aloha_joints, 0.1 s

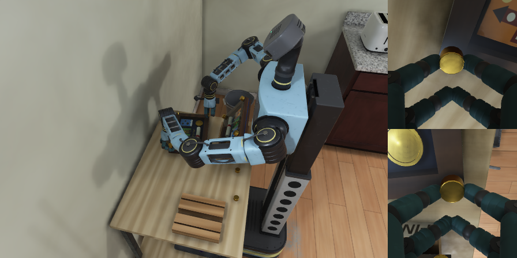R joints 62 71 -92 120 70 -72 141, 355 -276 59, -6 0 -100, 2 -100 0, 18, tips 18 -17 130, 19 17 131, -19 4 126, -19 -6 126. L joints 67 6 -86 61 -112 83 -100, 510 14 58, -3 5 -100, -92 -40 0, 17, tips 19 16 130, 19 -17 131, -19 -5 126, -19 5 126. Torso joints 741. Base. Camera 180 797 1089, 17 -66 -73, -97 -23 -2
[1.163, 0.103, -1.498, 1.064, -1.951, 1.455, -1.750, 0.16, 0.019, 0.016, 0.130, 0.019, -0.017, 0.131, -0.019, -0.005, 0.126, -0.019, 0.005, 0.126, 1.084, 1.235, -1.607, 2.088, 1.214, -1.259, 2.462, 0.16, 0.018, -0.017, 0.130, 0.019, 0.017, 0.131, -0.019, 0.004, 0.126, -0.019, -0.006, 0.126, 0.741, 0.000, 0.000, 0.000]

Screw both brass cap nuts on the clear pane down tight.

[1.165, 0.110, -1.497, 1.076, -1.953, 1.455, -1.747, 0.16, 0.019, 0.018, 0.130, 0.019, -0.020, 0.131, -0.019, -0.007, 0.126, -0.019, 0.007, 0.126, 1.084, 1.239, -1.606, 2.091, 1.213, -1.258, 2.469, 0.17, 0.018, -0.019, 0.130, 0.019, 0.019, 0.131, -0.019, 0.006, 0.126, -0.019, -0.008, 0.126, 0.741, 0.000, 0.000, 0.000]
